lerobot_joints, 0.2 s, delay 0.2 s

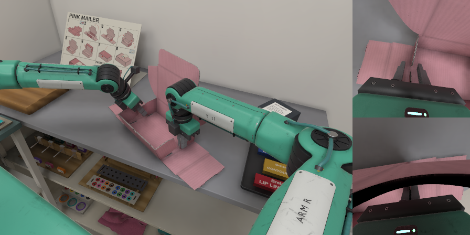R joints 91 12 -98 86 -94 83 -88, 608 29 875, 9 -3 -100, -30 -95 0, 2. L joints 83 55 -90 107 63 -60 40, 666 251 891, 52 -17 -84, -32 -95 -1, 34. Torso joints 567. Base. Camera 99 -220 1423, 69 38 -61, 51 -86 4
{"right_j1.pos": 90.9, "right_j2.pos": 11.9, "right_j3.pos": -97.5, "right_j4.pos": 86.1, "right_j5.pos": -94.3, "right_j6.pos": 82.8, "right_j7.pos": -87.8, "right_grip.pos": 2, "left_j1.pos": 82.8, "left_j2.pos": 54.8, "left_j3.pos": -89.7, "left_j4.pos": 107.1, "left_j5.pos": 63.3, "left_j6.pos": -59.6, "left_j7.pos": 40.1, "left_grip.pos": 31, "t1.pos": 566.9, "forward.pos": 0.0, "left.pos": 0.0, "turn_left.pos": 0.0}

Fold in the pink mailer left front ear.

{"right_j1.pos": 89.9, "right_j2.pos": 11.9, "right_j3.pos": -97.5, "right_j4.pos": 84.9, "right_j5.pos": -93.2, "right_j6.pos": 82.5, "right_j7.pos": -89.4, "right_grip.pos": 0, "left_j1.pos": 82.7, "left_j2.pos": 54.7, "left_j3.pos": -89.6, "left_j4.pos": 106.9, "left_j5.pos": 63.3, "left_j6.pos": -59.6, "left_j7.pos": 40.1, "left_grip.pos": 27, "t1.pos": 566.4, "forward.pos": 0.0, "left.pos": 0.1, "turn_left.pos": 0.0}
